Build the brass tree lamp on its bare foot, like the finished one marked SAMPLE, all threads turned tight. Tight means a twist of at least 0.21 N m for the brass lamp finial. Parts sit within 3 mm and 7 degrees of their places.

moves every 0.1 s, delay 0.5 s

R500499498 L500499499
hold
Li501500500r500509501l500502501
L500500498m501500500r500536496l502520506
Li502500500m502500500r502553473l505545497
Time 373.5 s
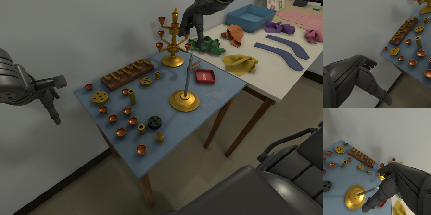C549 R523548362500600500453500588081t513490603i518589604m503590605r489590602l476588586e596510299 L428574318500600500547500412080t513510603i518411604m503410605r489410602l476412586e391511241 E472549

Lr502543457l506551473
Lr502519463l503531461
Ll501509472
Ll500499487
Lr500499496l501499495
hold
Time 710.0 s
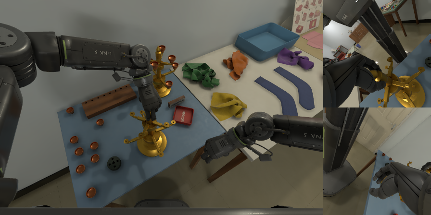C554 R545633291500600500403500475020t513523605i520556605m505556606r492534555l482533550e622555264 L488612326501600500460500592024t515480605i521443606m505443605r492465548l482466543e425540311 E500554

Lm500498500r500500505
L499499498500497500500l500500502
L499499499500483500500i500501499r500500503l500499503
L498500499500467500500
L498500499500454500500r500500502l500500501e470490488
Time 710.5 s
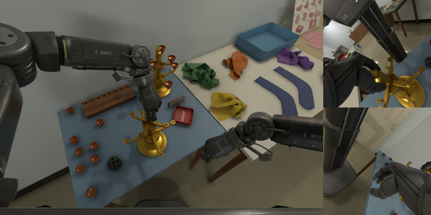C554 R545633291500600500403500475020t513523605i520556605m505556606r492534555l482533550e622555264 L488612326500600500460500592034t514484605i520437606m505438605r492466549l482467544e425540311 E500554

L498499499500448500500l501501501
L499498499500446499500
L499499499500445499500l500500501
L499499499500445499500
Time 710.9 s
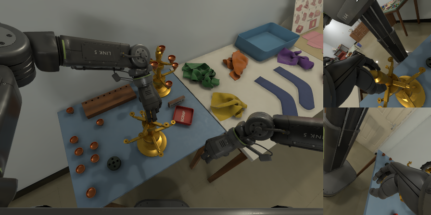C554 R545633291500600500403500475020t513523605i520556605m505556606r492534555l482533550e622555264 L488612326500600500456500590036t513485605i520436606m506436605r492466554l482467548e424540311 E500554

L500499499500448499500
L500498499500462499500
hold
hold
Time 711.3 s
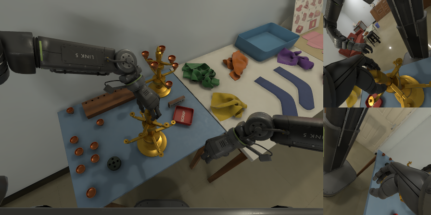C554 R545633291500600500403500475020t513523605i520556605m505556606r492534555l482533550e623556264 L488613326499600500417499555036t513485605i520437605m505436605r492466556l482468550e415536306 E500554

L499499499
hold
hold
Lt500494500i500504500m500505500
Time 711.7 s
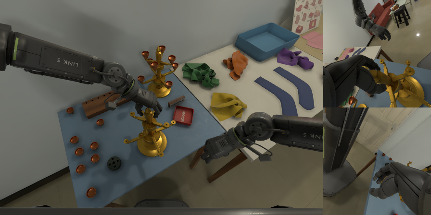C554 R545633291500600500403500475020t513523605i520556605m505556606r492534555l482533550e623556264 L488613326499600500400499502036t513485605i520437605m505436605r492466556l482467550e412524303 E500554

hold
Lm500505500
Lt500495499i500504500m500505500
Lt500500499m500505500
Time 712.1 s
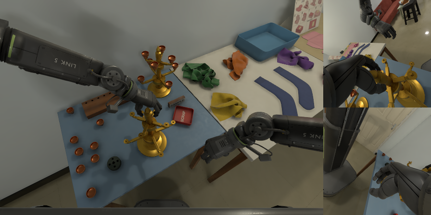C554 R545633291500600500403500475020t513523605i520556605m505556606r492534555l482533550e622556264 L488612326500600500400500494036t513485605i520437605m505436605r492466556l482467550e413522302 E500554

Li500504500m500505500
Lt500496499i499500500m500502499
Lt501487498i499503499m500504498r500500498l500500498
Lt502479495i499507498m499507497l501500498
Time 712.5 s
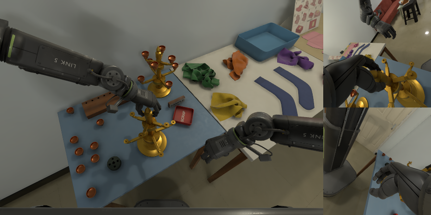C554 R545633291500600500403500475020t513523605i520556605m505556606r492534555l482533550e622556264 L488612326500600500400500494027t513481605i520441605m505441605r492466556l482467550e413522302 E500554

Lt502478494i499508498m499509497r500500497
L500499499501509500500i499509498m499510496l501500498
L500499499501525500500i499510498r499500498
L500499499500540500500m500510496r499500498l500500498
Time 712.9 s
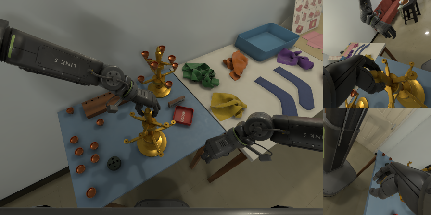C554 R545633291500600500403500475020t513523605i520556605m505556606r492534555l482533550e622556264 L488612326500600500400500494025t513481604i520443605m506444606r492466556l482467550e413522302 E500554

L500499499500550500500t501479493r500500498l500500498
L500500498500554499500
L500500498500555499500i499510497r500500498l500500498
L499499498499555499500
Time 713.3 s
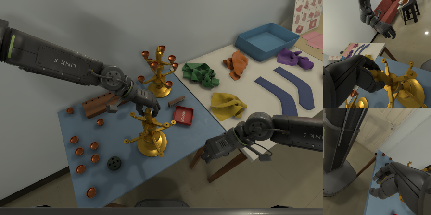C554 R545633291500600500403500475020t513523605i520556605m505556606r492534555l482533550e623556264 L488612326500600500400500496021t513478604i519443605m505445605r492466553l483467548e413523302 E500554

L499499498499555500500
L499499498500546500500t500480493r500499498l500499499
L499499499500529500500
L499499498500514500500
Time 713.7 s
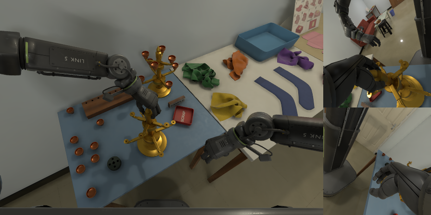C554 R545633291500600500403500475020t513523605i520556605m505556606r492534555l482533550e623556264 L488612326500600501410499543021t514478604i520443605m505445605r492466551l482467545e412535305 E500554

hold
hold
L499499499
hold
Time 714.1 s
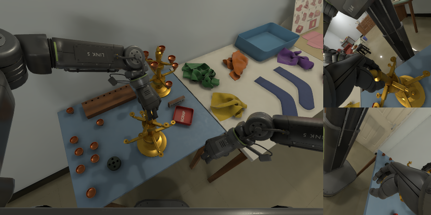C554 R545633291500600500403500475020t513523605i520556605m505556606r492534555l482533550e622556264 L488612326501600500450500586021t513478604i520443605m505445605r492466549l482467544e422541310 E500554

Lt500485496i499507498m500507498r500499499l500499500
Lt500495499i500503499m500502499r500499500
Lt500501500i500499500m500499500r500501500l500501500
Lt500501500i500499500r500501500l500501500
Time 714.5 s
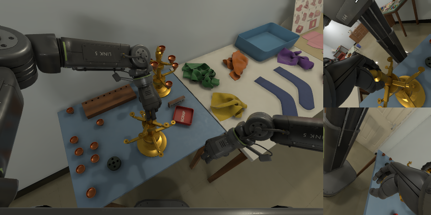C554 R545633291500600500403500475020t513523605i520556605m505556606r492534555l482533550e622556264 L488613326501600500461501592021t513478604i520443605m505445605r492465548l482466543e425541311 E500554

Lt500502500i500498500m500499500
Lt500502500i500498500m500498500
Lt500505500i500495500m500494500r500500501l500500501
Li500496500m500494500r500500503l501500503
Lr500501503
Lr500500505l501501504
L499500499500497500500m501500500r500500504
L499500499500483500500r500500503l500500503e489496496
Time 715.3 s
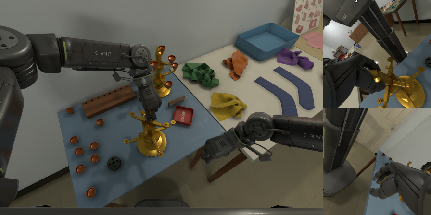C554 R545633291500600500403500475020t513523605i520556605m505556606r492534555l482533550e622556264 L488612326500600500460500592027t513481604i520440605m505442605r492466548l481466543e425541311 E500554

L499499499500467500500l500500502
L498499499501454500500r500500502
L498499498500448500500
L498499498500446499500
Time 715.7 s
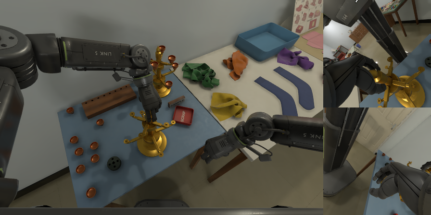C554 R545633291500600500403500475020t513523605i520556605m505556606r492534555l482533550e622556264 L488612326500600500460500592036t513485604i520437605m505436606r492466552l482467547e425541311 E500554

L499499498500445499500
L499499499500445499500
L500498499500448499500
L500498499500462499500
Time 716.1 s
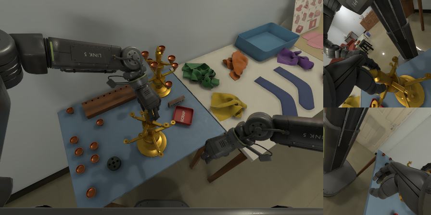C554 R545633291500600500403500475020t513523605i520556605m505556606r492534555l482533550e622556264 L488613326500600500431499572036t513485604i520437605m506437605r492466555l482467550e419539309 E500554

hold
hold
hold
hold
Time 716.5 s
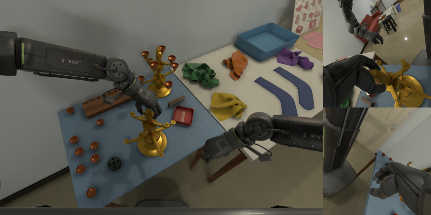C554 R545633291500600500403500475020t513523605i520556605m505556606r492534555l482533550e623556264 L488613326499600500402499520036t513485604i520437605m506437605r492466556l482467550e411532304 E500554

hold
Le504498501
Le506494501
hold
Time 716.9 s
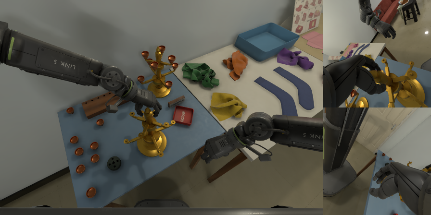C554 R545633291500600500403500475020t513523605i520556605m505556606r492534555l482533550e622556265 L488612327500600500400500495036t513485604i520437605m506437605r492466556l482467550e412523302 E500554

Le506494501
hold
hold
hold
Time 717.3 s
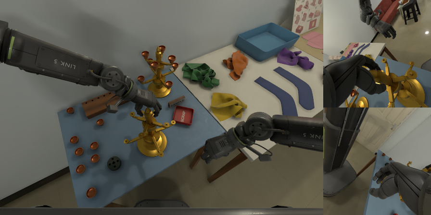C554 R545633291500600500403500475020t513523605i520556605m505556606r492534555l482533550e622556264 L488612326500600500400500494036t513485604i520437605m506437605r492466556l482467550e413523302 E500554

hold
hold
Lt500496500i500504500m500504500
Lt500495500i500505500m500506500
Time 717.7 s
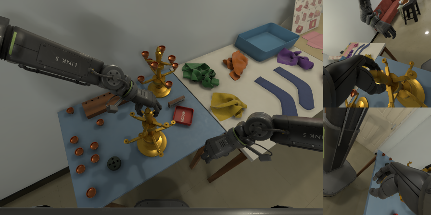C554 R545633291500600500403500475020t513523605i520556605m505556606r492534555l482533550e622556264 L488613326500600500400500495036t513485604i520437605m506437605r492466556l482467550e414520302 E500554

Lt500495500i500505500
Lt500496500i500505500m500506500
Lt500496500i500505500m500506500
Lt500498499i500501499m500502499
Lt501485496i499506498m499507497r500500498l500500499
Lt503473490i498512496m499512494l500500498
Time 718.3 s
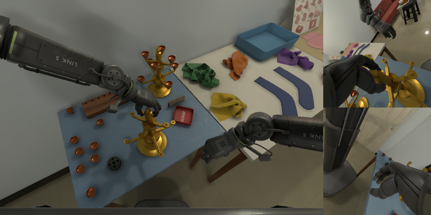C554 R545633291500600500403500475020t513523605i520556605m505556606r492534555l482533550e622556264 L488612326500600500400500495030t513482604i520440605m506440606r492466556l482467550e415520302 E500554

L499499498500506500500t503469487i498515495m499515493r500500497l501500498
L500499498500523500500t503470488l501500498
L500499499500541500500t503470488i498516495m500516493r500500498l501500498
L499499499500554500500r500500498l500500498
L499499499500560499500i497514495r500500498l500500498
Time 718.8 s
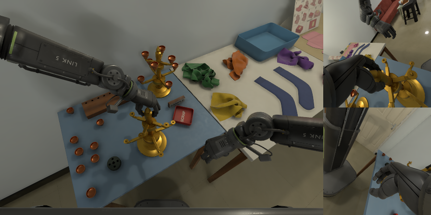C554 R545633291500600500403500475020t513523605i520556605m505556606r492534555l482533550e622556264 L488613326500600500400500495023t513479604i520443605m505444605r492466555l482467549e415520302 E500554

L499499499500562499500
L499499498499563499500i497515495r499500498l500499498
L499499499499563500500
L499499499499557500500e547504515
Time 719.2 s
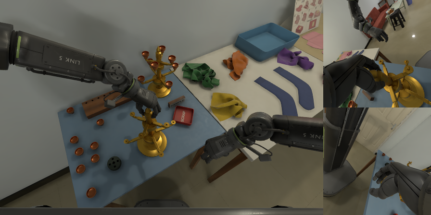C554 R545633291500600500403500475020t513523605i520556605m505556606r492534555l482533550e623556264 L488613326499600500402499521021t513478604i521444605m506444605r492466552l483467547e413526303 E500554

L499499499500540500500r500499498l500499499
hold
hold
hold
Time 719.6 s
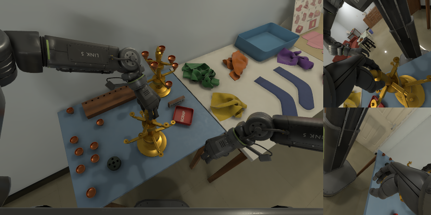C554 R545633291500600500403500475020t513523605i520556605m505556606r492534555l482533550e622556264 L488613326500600500438500579021t514478604i520444605m506444605r492467550l482467544e418537308 E500554

hold
Lt501473490i498514496m498514494r500499500
Lt500487497i499506499m499507498
Lt500501500i499500500m501500500r500501500
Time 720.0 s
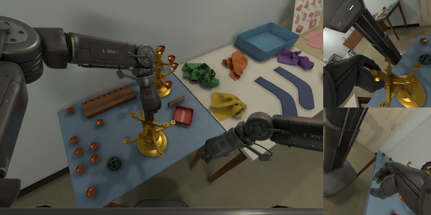C554 R545633291500600500403500475020t513523605i520556605m505556606r492534555l482533550e622556264 L488613326501600500476500597021t514478604i520444605m506444605r492466548l482466543e430538312 E500554

Li500499500m501499500r500501500
Lt500501500i500499500m501499500
Lt500502500i500498500m500498500
Lt500504500i500497500m500497500
Lt500505500i500494500m500494499r500500503l500501501
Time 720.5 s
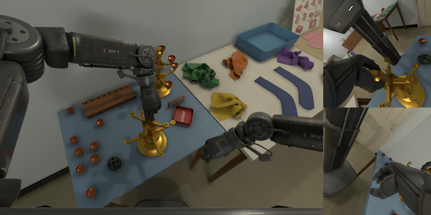C554 R545633291500600500403500475020t513523605i520556605m505556606r492534555l482533550e622556264 L488612326500600500477500597022t514478604i520443605m505444606r492465548l482465543e431538312 E500554

Lt499504500i500496500m499496499r500501503l500501504
Li500499500r500500506
L499499498500499500500
L499499498500486500500l500500501
L499500498500467500500r500500502l500500501
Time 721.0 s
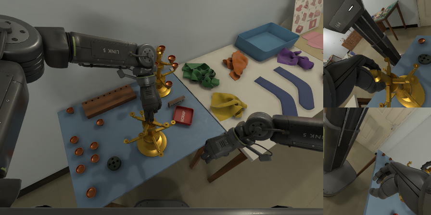C554 R545633291500600500403500475020t513523605i520556605m505556606r492534555l482533550e622556264 L488612326500600500477500597029t514481604i520440605m506440606r492466548l482465543e431538312 E500554

L498500498500451500500l500500501
L498499498500442500500l500500501
L498498499500439499500l501501502
L499498499500438499500
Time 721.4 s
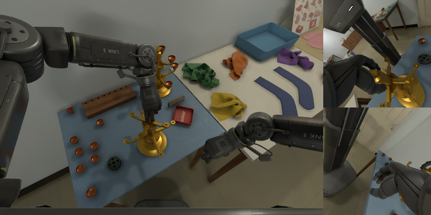C554 R545633291500600500403500475020t513523605i520556605m505556606r492534555l482533550e622556264 L488612326500600500477500597036t513485604i520437605m505436605r492466553l482467547e431538312 E500554

L500498499500451498500
L500498498500469498500
hold
hold
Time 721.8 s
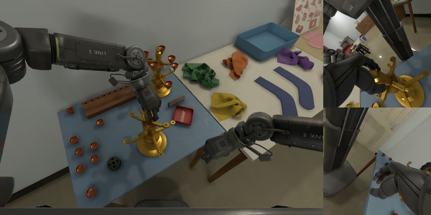C554 R545633291500600500403500475020t513523605i520556605m505556606r492534555l482533550e622556264 L488613326499600501438499579036t513485604i520437605m505436605r492466555l482467548e421536309 E500554

hold
L499500499500500500500
Lt500496500i500504500m500503500
Lt500495500i500506500m500504500
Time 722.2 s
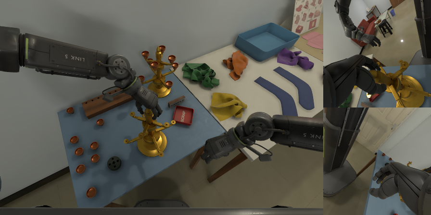C554 R545633291500600500403500475020t513523605i520556605m505556606r492534555l482533550e623556264 L488612326500600500406500533036t513485604i520437605m505436605r492466555l482468550e413530305 E500554

L500499499t500495500i500506500m500504500
Lt500496500i500506500m500504500
Lt500496500m500504500
Lt500501500i499500500m500504501
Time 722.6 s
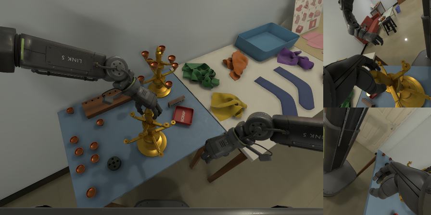C554 R545633291500600500403500475020t513523605i520556605m505556606r492534555l482533550e622556264 L488612326501600500404500529036t513485604i520437605m505436605r492466555l482468550e412530304 E500554

Lt500498499i499503499m499500500
Lt501485496i498510497m500505498r500500499l500499499
Lt502475492i498514496m500510496r500500497l500500498
Lt501480494i499512497m500508497
L499499499500504500500t501478493i498513496m500508496l501500498
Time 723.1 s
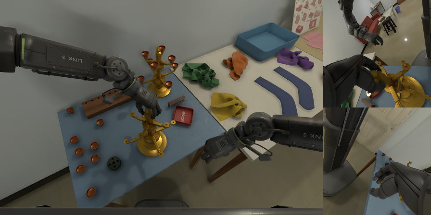C554 R545633291500600500403500475020t513523605i520556605m505556606r492534555l482533550e622556264 L488612326500600500404500529025t513481605i521443606m505443605r492466555l482468550e412530304 E500554

L499499499500518500500i498514496m500509497r500500498l501500498
L499499499500532500500r500500498
L499499499500543500500t502478493r500500498l500500498
L500499499500547500500m499509496r500500498l500500498e529514515
L500499499500549500500t502476491i498515495m499510495r500500498
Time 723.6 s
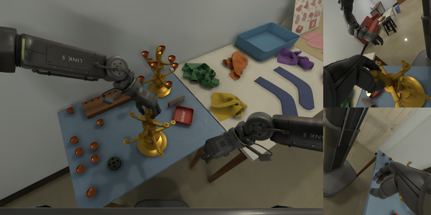C554 R545633291500600500403500475020t513523605i520556605m505556606r492534555l482533550e622556264 L488612326501600500404501529022t513479604i521444606m505444605r492466553l482467548e412530304 E500554

L500499499500544500500t502477492i498514495m499509496r500499498l500499499
L500499499500531500500t502474491i497516495m500510496l500499499
Lt503472489i496517494m500512495
Lt503470487i496518493m500513494r499499499l500499499
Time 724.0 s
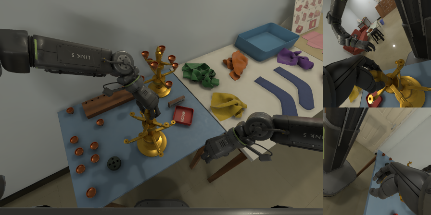C554 R545633291500600500403500475020t513523605i520556605m505556606r492534555l482533550e622556264 L488612326501600500419500559022t513478604i521444606m506444605r492467551l483467545e415534306 E500554

Li497519493
Lt502471488m500512495
Lt501479493i499514495m500508497r500499499l500499499
Lt501476491i497516495m500510496
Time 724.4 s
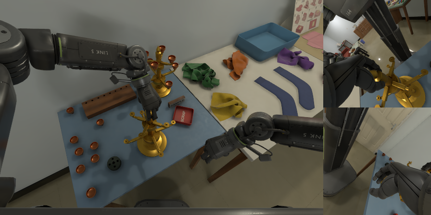C554 R545633291500600500403500475020t513523605i520556605m505556606r492534555l482533550e622556264 L488612326501600499453501588021t513478604i521444606m505444604r492466549l482466544e424537310 E500554

Lt501473489i497517494m500511495r500499499
Lt502471488i497518494m500512495
Lt502470487i497519493m500513494
hold
L499499499501507500500
L499499498501526500500e522500506
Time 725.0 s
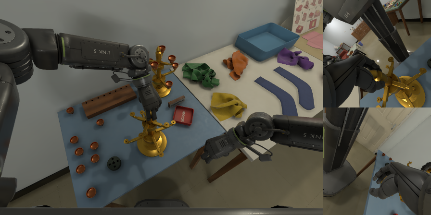C554 R545633291500600500403500475020t513523605i520556605m505556606r492534555l482533550e623556264 L488613326501600499455501590020t513478604i522445606m505444604r492464547l482465542e426538311 E500554

L500499499501540500500e538493508
L500499499500535500500
hold
L500499499500509500500
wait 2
